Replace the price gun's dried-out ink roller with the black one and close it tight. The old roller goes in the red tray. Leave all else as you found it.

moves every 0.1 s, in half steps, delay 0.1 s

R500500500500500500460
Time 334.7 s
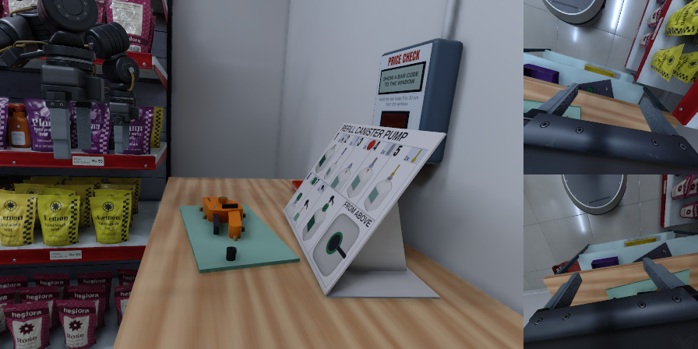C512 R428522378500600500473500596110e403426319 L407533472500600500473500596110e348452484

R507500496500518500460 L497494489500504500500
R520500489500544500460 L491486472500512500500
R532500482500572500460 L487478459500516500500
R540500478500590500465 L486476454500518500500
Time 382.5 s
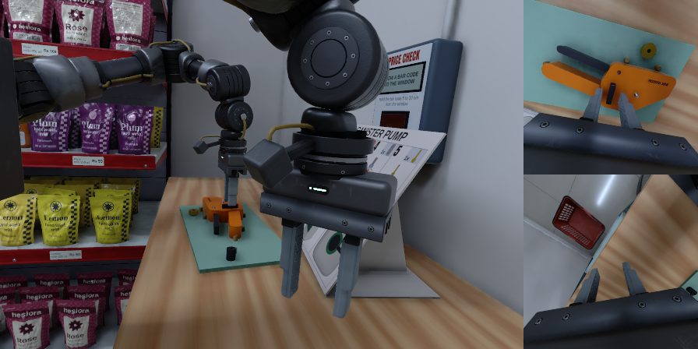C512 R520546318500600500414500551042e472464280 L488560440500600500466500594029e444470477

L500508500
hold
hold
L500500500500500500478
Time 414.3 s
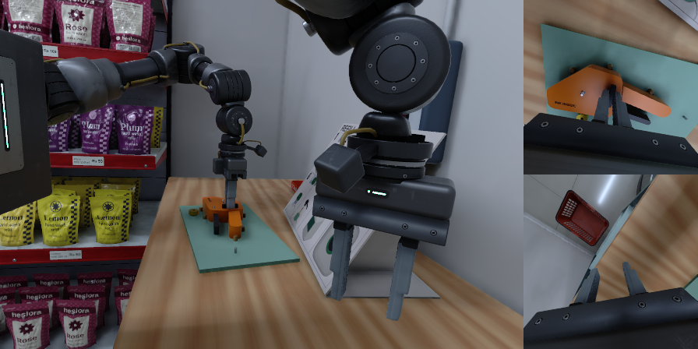C512 R533546318500600500414500551042e484464281 L488561440500600500534500406008e450469481

hold
L500502500500500500518
hold
hold
hold
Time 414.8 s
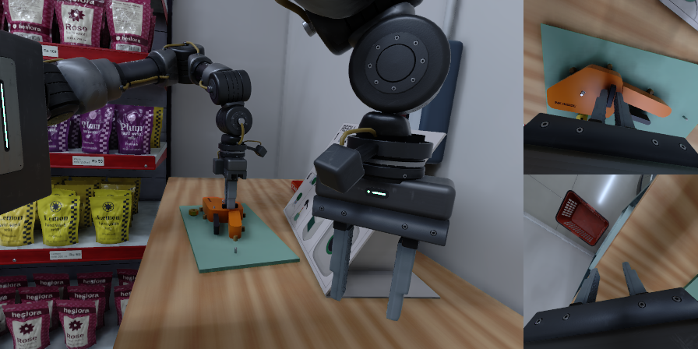C512 R533545318500600500414500551042e484464281 L488561440500600500534500406021e450469481

hold
hold
L500484500
L494472500500498500512
L463468506500486500500
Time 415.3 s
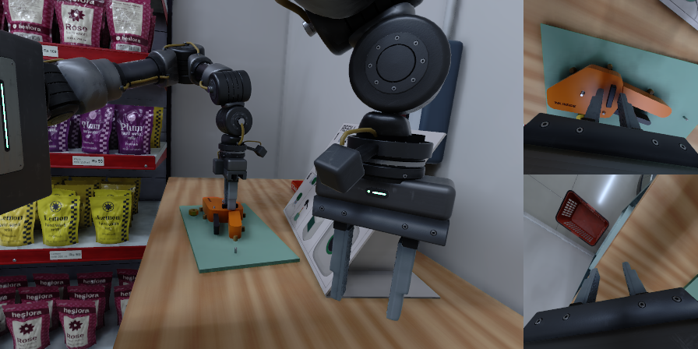C512 R533545318500600500414500551042e484464281 L488561440500600500534500406026e450469481

L426476511500472500500
L397488517500462500500
L392500518500460500500e430516546
L416524515499464502500e453524532
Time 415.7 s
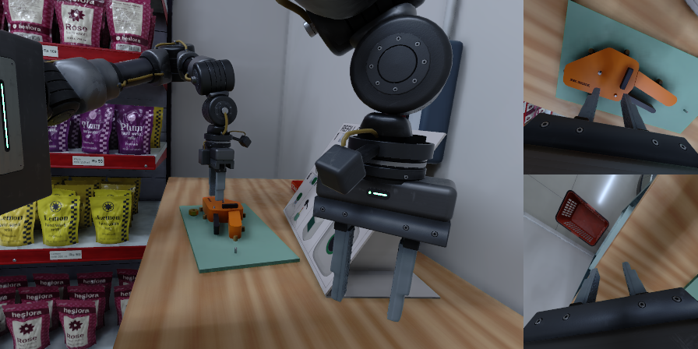C512 R533546318500600500414500551042e484464281 L476556442500600500548500412038e441469488

L450540508499470502500e477526520
L479536502499482502500
L494518500
hold
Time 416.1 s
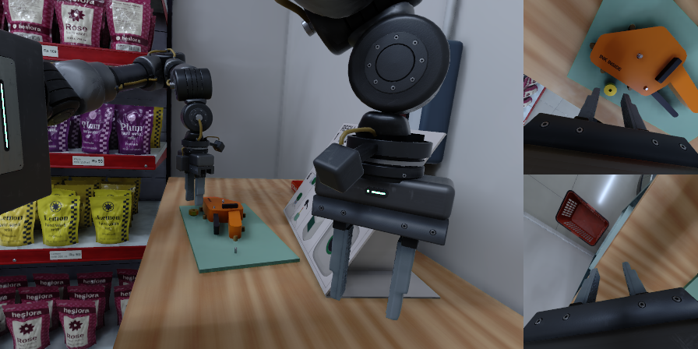C512 R533546318500600500414500551042e484464281 L465562444500600500565500424038e434474493

hold
L500500500
hold
hold
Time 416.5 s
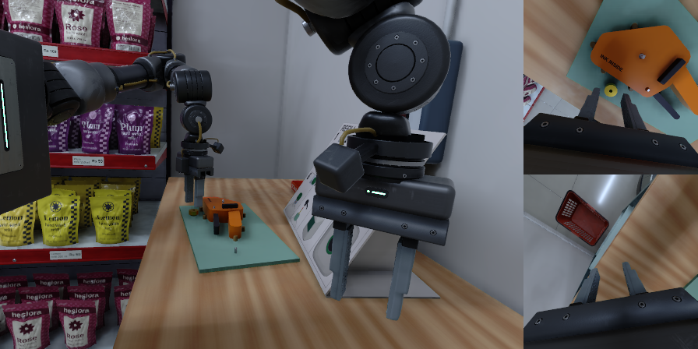C512 R532545318500600500414500551042e484464281 L464562444500600500565500424038e434474493

hold
L500520500
L500538500
L501538502
